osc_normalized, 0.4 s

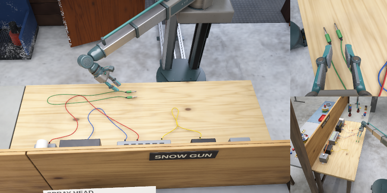R 603 -517 81, 19 67 -72, 96 -27 0, 28. Base. Camera 1583 -430 1328, -59 4 -81, 5 100 2

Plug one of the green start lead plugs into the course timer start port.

[0.029, 0.073, -0.047, 0.007, -0.003, 0.108, 0.42, 0.000, 0.000, 0.000]
